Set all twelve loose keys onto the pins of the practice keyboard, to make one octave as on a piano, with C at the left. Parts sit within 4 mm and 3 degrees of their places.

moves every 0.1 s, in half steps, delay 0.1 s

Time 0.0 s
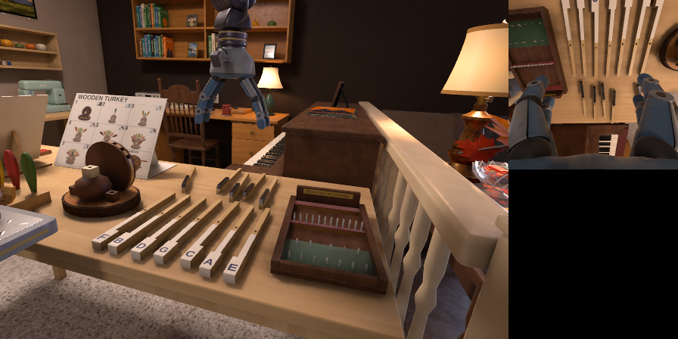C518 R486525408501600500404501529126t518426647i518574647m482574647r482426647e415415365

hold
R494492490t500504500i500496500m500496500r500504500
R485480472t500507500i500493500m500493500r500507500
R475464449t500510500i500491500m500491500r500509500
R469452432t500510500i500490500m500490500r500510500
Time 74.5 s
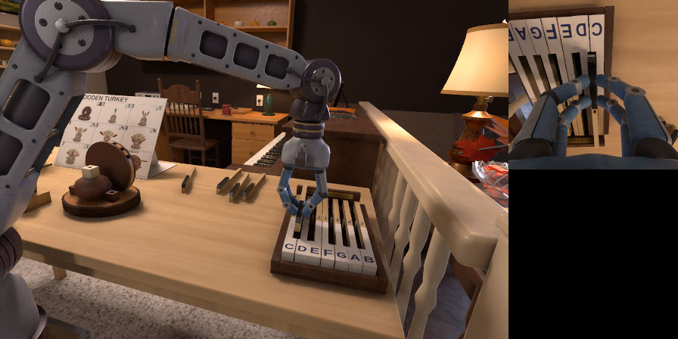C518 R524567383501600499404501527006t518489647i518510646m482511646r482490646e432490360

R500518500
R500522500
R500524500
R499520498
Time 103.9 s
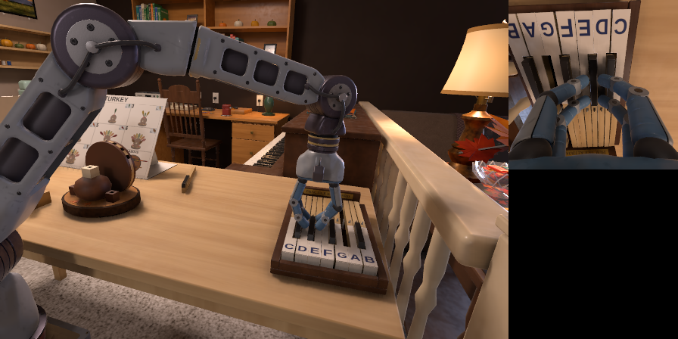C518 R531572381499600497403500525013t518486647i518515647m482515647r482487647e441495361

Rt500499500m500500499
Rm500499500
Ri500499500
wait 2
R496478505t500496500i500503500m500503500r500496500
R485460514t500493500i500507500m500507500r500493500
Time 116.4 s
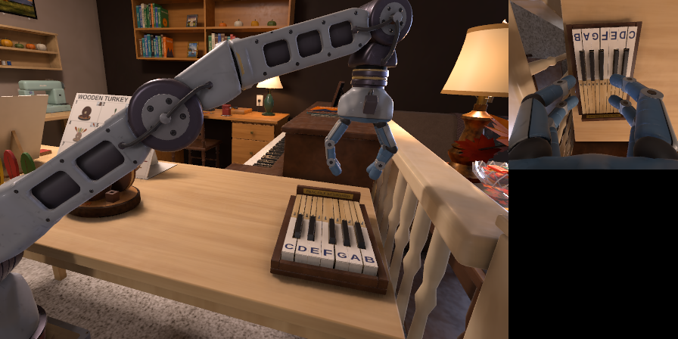C518 R547542377499600497403500526049t518467647i518532647m482533647r482467647e463517363

hold
hold
hold
hold
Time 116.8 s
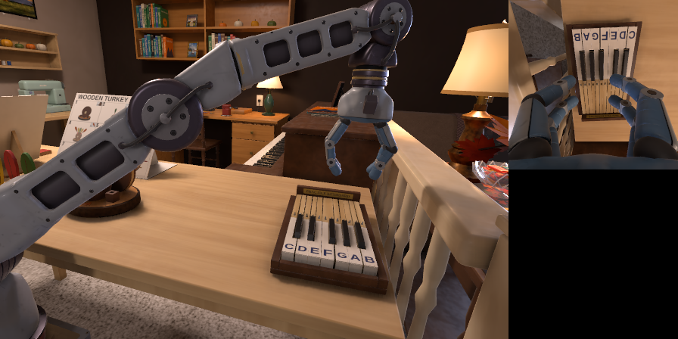C518 R547542377499600497403500526049t518467647i518532647m482533647r482467647e463517363

done
